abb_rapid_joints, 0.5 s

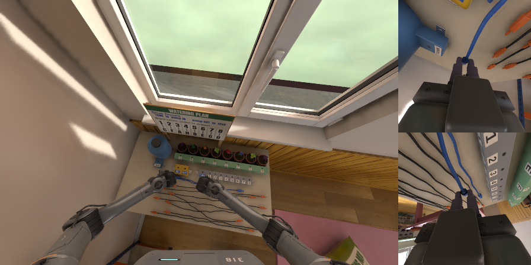R joints 1 13 -56 81 -12 -97 2, 227 -118 82, -11 -45 -89, 91 -41 9, 15. L joints 10 32 -66 84 -9 -82 -11, 310 267 72, 15 50 -85, -98 -6 -20, 15. Torso joints 769. Base. Head 0 66. Camera 219 0 1019, 41 0 -91, 0 -100 0
T_ROB_R: MoveAbsJ [1.4,12.8,-56.1,80.7,-11.8,-96.8,2.3], vmax, fine, tool0;
T_ROB_R: g_MoveTo 15.3;
T_ROB_L: MoveAbsJ [10.1,32.4,-65.7,83.9,-9.4,-81.6,-11.2], vmax, fine, tool0;
T_ROB_L: g_MoveTo 15.3;
Set_torso [769.4];
Set_base [0.0,0.0,0.0];
Set_head [0.0,66.1];

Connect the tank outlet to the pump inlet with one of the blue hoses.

T_ROB_R: MoveAbsJ [-0.5,14.9,-55.0,93.0,-8.9,-89.4,6.5], vmax, fine, tool0;
T_ROB_R: g_MoveTo 0.5;
T_ROB_L: MoveAbsJ [-3.6,39.6,-46.9,98.0,-9.8,-71.4,-5.4], vmax, fine, tool0;
T_ROB_L: g_MoveTo 0.0;
Set_base [-0.3,-0.2,0.0];
